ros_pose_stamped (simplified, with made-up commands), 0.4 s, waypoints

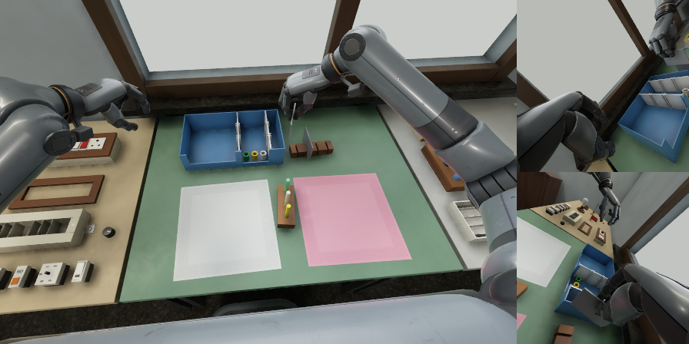R 592 -145 932, 3 8 -100, 28 96 8, 0, tips 16 40 123, 24 54 125, 6 54 124, -13 41 59. L 564 237 982, 29 -16 -94, -83 44 -33, 30, tips 17 -23 124, 26 -70 125, 6 -70 124, -13 -41 67. Base. Camera 121 -7 1362, 56 -5 -83, -9 -100 0
right_pose: {position: {x: 0.5915, y: -0.1450, z: 0.9317}, orientation: {x: 0.140, y: 0.989, z: 0.040, w: 0.007}}
right_gripper: {position: 0.0000}
right_thumb: {thumb_x: 0.0164, thumb_y: 0.0401, thumb_z: 0.1232}
right_index: {index_x: 0.0241, index_y: 0.0543, index_z: 0.1245}
right_middle: {middle_x: 0.0056, middle_y: 0.0542, middle_z: 0.1238}
right_ring: {ring_x: -0.0133, ring_y: 0.0406, ring_z: 0.0593}
left_pose: {position: {x: 0.5636, y: 0.2373, z: 0.9823}, orientation: {x: -0.508, y: 0.844, z: -0.146, w: 0.085}}
left_gripper: {position: 0.0300}
left_thumb: {thumb_x: 0.0171, thumb_y: -0.0234, thumb_z: 0.1236}
left_index: {index_x: 0.0256, index_y: -0.0698, index_z: 0.1247}
left_middle: {middle_x: 0.0056, middle_y: -0.0700, middle_z: 0.1244}
left_ring: {ring_x: -0.0131, ring_y: -0.0405, ring_z: 0.0671}
base: {forward: 0.0000, left: 0.0000, turn_left: 0.000}

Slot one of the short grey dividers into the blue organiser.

right_pose: {position: {x: 0.6091, y: -0.1097, z: 0.9325}, orientation: {x: 0.335, y: 0.941, z: 0.037, w: 0.013}}
right_gripper: {position: 0.0002}
right_thumb: {thumb_x: 0.0194, thumb_y: 0.0592, thumb_z: 0.1154}
right_index: {index_x: 0.0232, index_y: 0.0437, index_z: 0.1201}
right_middle: {middle_x: 0.0056, middle_y: 0.0472, middle_z: 0.1199}
right_ring: {ring_x: -0.0134, ring_y: 0.0422, ring_z: 0.0562}
left_pose: {position: {x: 0.5631, y: 0.2372, z: 0.9819}, orientation: {x: -0.509, y: 0.844, z: -0.145, w: 0.084}}
left_gripper: {position: 0.0293}
left_thumb: {thumb_x: 0.0171, thumb_y: -0.0237, thumb_z: 0.1242}
left_index: {index_x: 0.0255, index_y: -0.0698, index_z: 0.1245}
left_middle: {middle_x: 0.0056, middle_y: -0.0700, middle_z: 0.1247}
left_ring: {ring_x: -0.0131, ring_y: -0.0405, ring_z: 0.0672}
base: {forward: 0.0000, left: 0.0000, turn_left: -0.001}
